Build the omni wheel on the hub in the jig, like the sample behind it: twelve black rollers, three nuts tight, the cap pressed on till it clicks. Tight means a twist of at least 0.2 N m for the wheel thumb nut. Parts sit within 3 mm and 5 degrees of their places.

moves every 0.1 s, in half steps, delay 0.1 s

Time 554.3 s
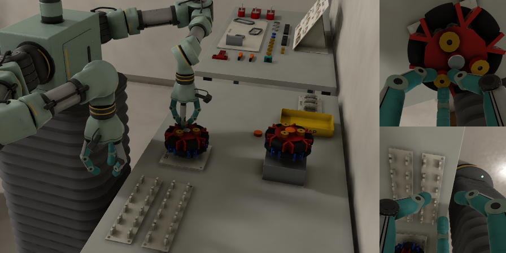C529 R451654475500600500419500559039t500473647i524513647m476514646e399602428 L498674570500600500479500402018t500516646i515491646m485492646e509599638

L498500506502664501500
L500500506502664501500
L500500506502664501500
L500498506500666500500
L500498506500666500500
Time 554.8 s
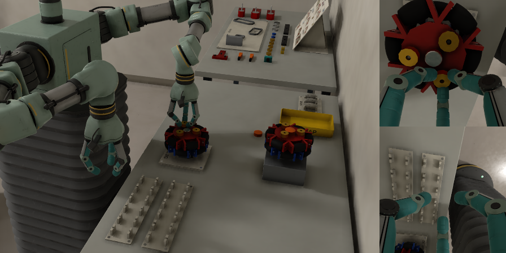C529 R451654475500600500419500559039t500473647i524513647m476514646e399602428 L498674571500600500404500471018t500516646i516491646m485492646e508592636

L500498504500666500500
L500500504500666500500
L500498504500666500500
L500500504500658500500
L501498503500618500500
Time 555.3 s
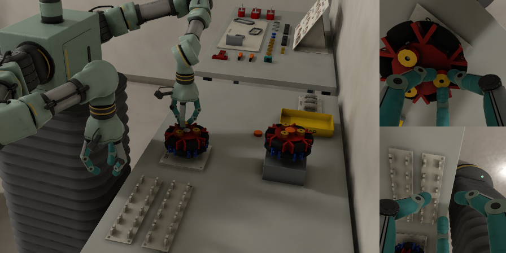C529 R451654475500600500419500559039t500473647i524513647m476514646e399602428 L498674571500600500428500570018t500516646i516491646m485491646e507587635

hold
L499498502500532500500
Lt500491495i485508492m512505494
Lt501492496i487507493m510504495
Lt501494497i488507494m509503496
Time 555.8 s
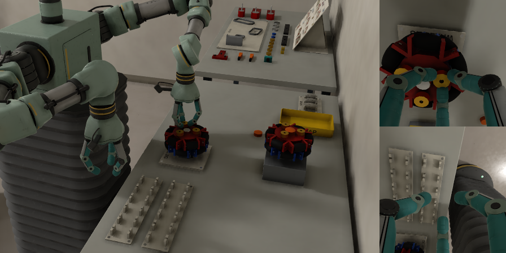C529 R451654475500600500419500559039t500473647i524513647m476514646e399602428 L498674571500600500462500593018t500516645i516491646m485491646e507584634

hold
L498498504500498500500t500495498i491505496m507503497
L498498504500486500500t500498499i497502499m502501499
L499496502500470500500t500501500i501500500m499500500
L499494502500442500500t500502500i502499500m498499500
L499494502500414500500t500503500i502498500m497499500
L497494501500382500500i502498500m498499500
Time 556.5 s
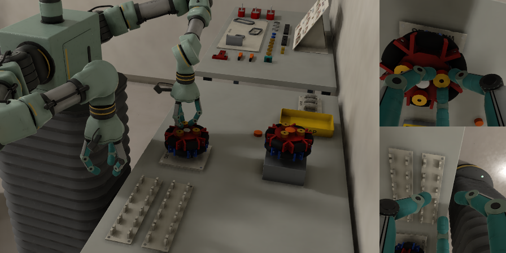C529 R451654475500600500419500559039t500473647i524513647m476514646e399602428 L498674571500600500452500588022t500518646i518491647m484490646e507585634

L497496501500358500500
L497498501500342500500t500501500
L499498502500334500500t500502500m499499500
L498498504500330500500e505526509
L498498504500328500500t500502500m498499500
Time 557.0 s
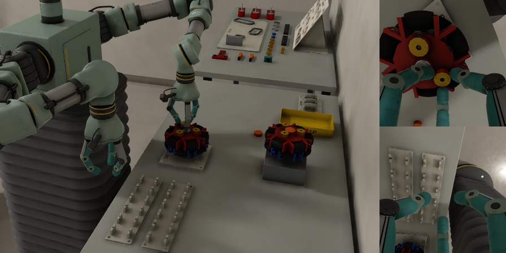C529 R451654475500600500419500559039t500473647i524513647m476514646e399602428 L498674571500600500402500520027t500521646i520489646m482489646e508589636

L498498504500328500500
L497498501500328500500
L499498502501328498500t500501501
L497498501500328500500m500500501
L499498502501328498500
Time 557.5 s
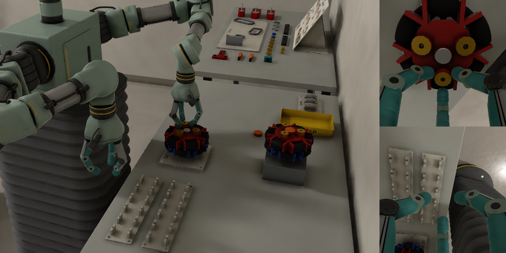C529 R451654475500600500419500559039t500473647i524513647m476514646e399602428 L498674571500600500438500421030t500523646i520489646m480488646e508594637

L498498504500328500500
L498498504500326500500
L498498504500326500500
L497498501500328500500
L497498501500328500500
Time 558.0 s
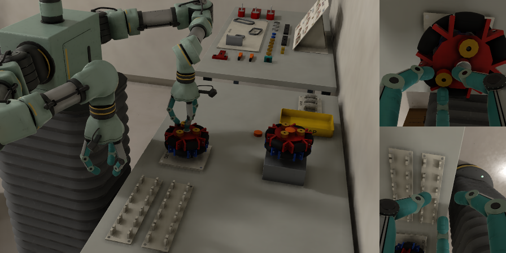C529 R451654475500600500419500559039t500473647i524513647m476514646e399602428 L498673571500600500544500410030t500523647i520489646m480488647e509602639

L499498502500328500500
L498498504500328500500
L498498504500328500500
L498500504500328500500
L497498501500328500500
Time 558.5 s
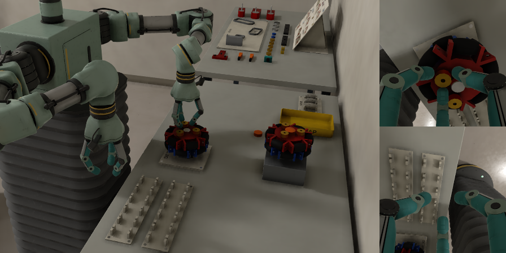C529 R451654475500600500419500559039t500473647i524513647m476514646e399602428 L498673571500600500600500499030t500523647i520489646m480488647e509610640

L497498501500328500500
L497498501500328500500
L499498502502328501500
L499498502500328500500
L499498502500336500500
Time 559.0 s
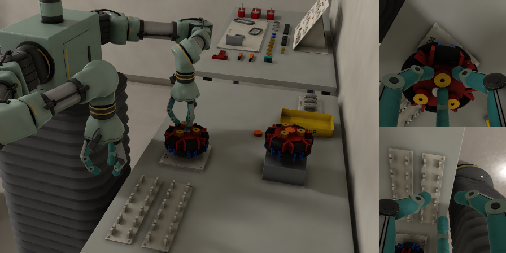C529 R451654475500600500419500559039t500473647i524513647m476514646e399602428 L498673571500600500546500589030t500523647i520489646m480488647e509620640

L497498503500376500500
hold
L497498503500466500500
hold
L499498502
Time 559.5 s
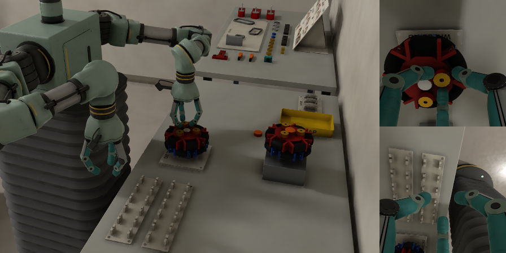C529 R451654475500600500419500559039t500473647i524513647m476514646e399602428 L498674571500600500473500596030t500523647i520489646m480488647e508626639

hold
L499498502500502500500t500495500i497502500m504503500
L499500502500514500500t500488500i491505500m510506500
L499502502500530500500t500496498i495503498m506503497
L499502502500558500500t500497500i499500500m502501499
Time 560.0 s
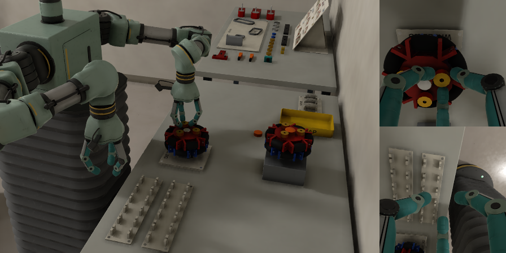C529 R451654475500600500419500559039t500473647i524513647m476514646e399602428 L498674571500600500472500596023t500519647i517490647m483491647e508626639

L499504502500586500500t500495497i494504496m508503496
L498502504500618500500t500490496i488508494m514507494
L498502504500642500500t500486493i483511490m519509490
L497502503500658500500t500487494i483511491
L497500503500666500500m518508491
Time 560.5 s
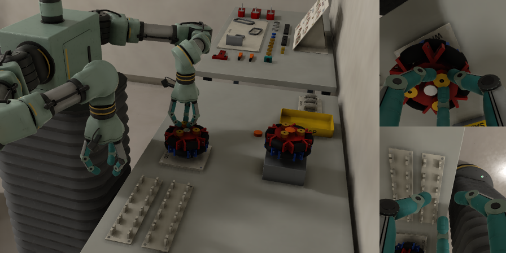C529 R451654475500600500419500559039t500473647i524513647m476514646e399602428 L498674571500600500527500596018t500516646i516490646m485493646e509622640

L497500503499670502500
L497500503499672502500i484511491m518507491
L498500504500672500500
L498500504500672500500
L498500506500672500500
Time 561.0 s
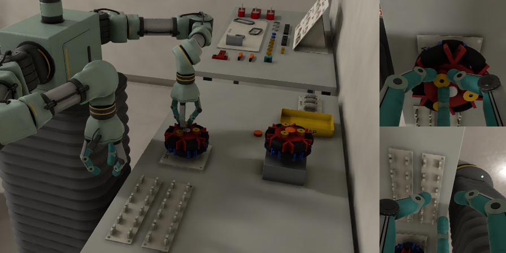C529 R451654475500600500419500559039t500473647i524513647m476514646e399602428 L498674570500600500598500521018t500516646i515491646m485493646e509613640

L498500506500672500500
L498500506500672500500m519506491
L498500506500672500500
L498500504500672500500
L500500504500672500500
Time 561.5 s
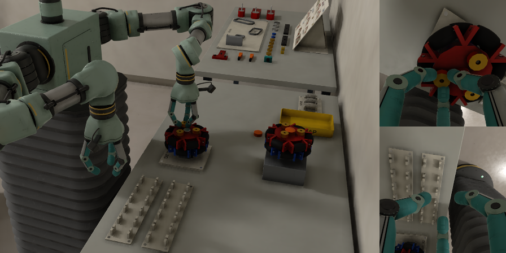C529 R451654475500600500419500559039t500473647i524513647m476514646e399602428 L498674571500600500563500422018t500516646i516491646m485493646e509604639

L501500503500674500500
L501500503500674500500
L501500503500672500500
L501500503500672500500e495458485
L501500503500672500500
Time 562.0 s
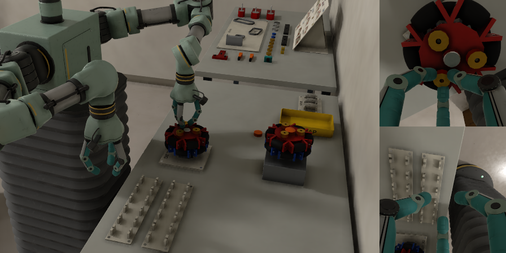C529 R450654475500600500419500559039t500473647i524513647m476514646e399602428 L498674571500600500458500409018t500516646i516491646m485492646e509597638

L501500503500672500500
L501500503500672500500m518505491
L501500503500672500500
L501500503500672500500
L501498503500674500500
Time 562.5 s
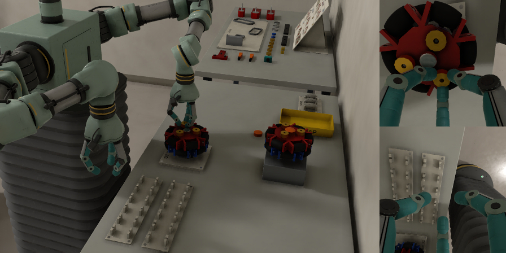C529 R451654475500600500419500559039t500473647i524513647m476514646e399602428 L498674571500600501400500497018t500516646i516492646m486492646e508589635

L499500502500674500500
L499498502500666500500
L497500501500624500500
L497498501
Lm516507491
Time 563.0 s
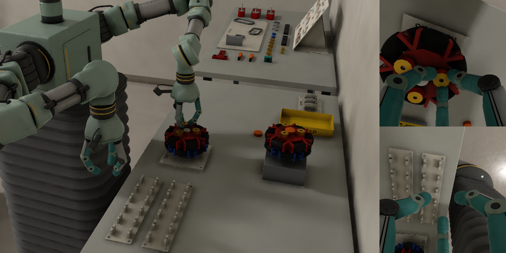C529 R451654475500600500419500559039t500473647i524513647m476514646e399602428 L498674571501600500449500586018t500516646i517492646m486491646e507584633

L497498501500512500500
hold
hold
Li482509490
L497498501500498500500t500491496i486507493m513505494
L497498501500486500500t500497499i495503498m504502498
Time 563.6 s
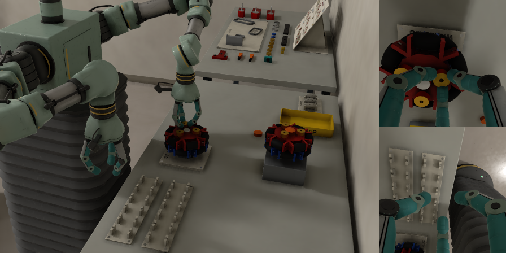C529 R451654475500600500419500559039t500473647i524513647m476514646e399602428 L498674571500600500462500593018t500516646i517491646m486491646e506583633

L497496501500470500500t500501500i501500500m499500500
L497494501500442500500t500502500i502499500m498499500
L497494501500414500500t500503500i503498500m498499500
L499494502500382500500t500504500i503498500m497498500
L499494502500358500500
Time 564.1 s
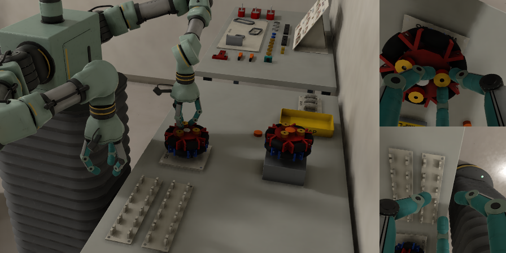C529 R451654475500600500419500559039t500473647i524513647m476514646e399602428 L498674571500600500437500577024t500519647i519490646m483490647e507584633

L498496504498342499500t500503500i500499500m497498500
L498498504498334499500m498499500
L498498504498330499500i500499500
L499498502500328500500e506528507
L499498502500326500500
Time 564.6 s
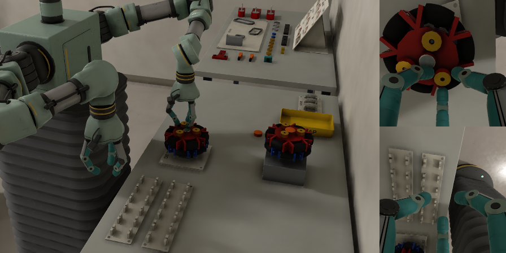C529 R451654475500600500419500559039t500473647i524513647m476514646e399602428 L498674571500600500401500487030t500523647i520489646m480488647e508589636

L499498502500328500500
L499498502500328500500
L498498504500328500500t500501500
L498498504500328500500
L497498503500328500500
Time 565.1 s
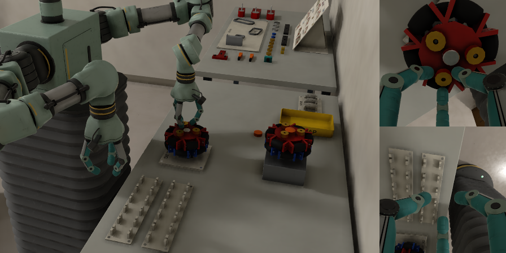C529 R451654475500600500419500559039t500473647i524513647m476514646e399602428 L498674571500600500468500405031t500523647i520489646m480488647e508595638

L499498502500328500500
L497498501500328500500
L499498502500328500500
L499498502500328500500
L499498502500328500500
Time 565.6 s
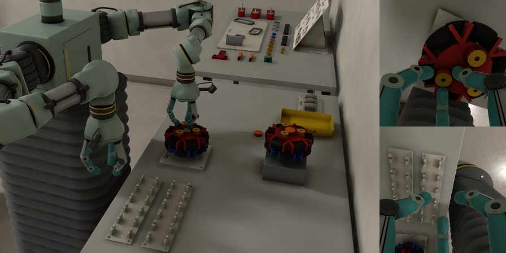C529 R451654475500600500419500559039t500473647i524513647m476514646e399602428 L498673571500600500570500429031t500524647i520489646m480488647e509603639

L497498501500328500500
L497498501500326500500
L497498503500326500500
L498498504500328500500
L498498504500328500500e498544499
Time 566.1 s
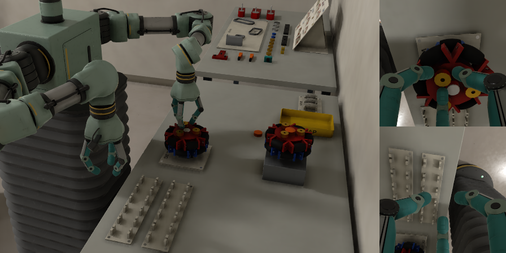C529 R451654475500600500419500559039t500473647i524513647m476514646e399602428 L498673571500600499595500532031t500524647i520489646m480488647e509611640

L499498502500328500500
L499498502500328500500
L497498501500328500500
L497498501500336500500
L497500501500376500500
